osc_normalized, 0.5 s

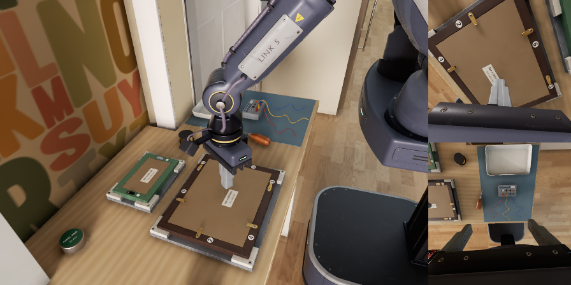R 443 46 307, 0 0 -100, 0 -100 0, 110. L 457 393 57, 0 0 -100, 80 -60 0, 0. Camera 300 843 532, 30 -74 -61, -94 -34 -5

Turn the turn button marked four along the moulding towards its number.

[0.000, 0.000, 0.000, 0.000, 0.000, 0.000, -1.00, -0.320, 0.285, -0.067, -0.005, -0.006, -0.443, 1.00]
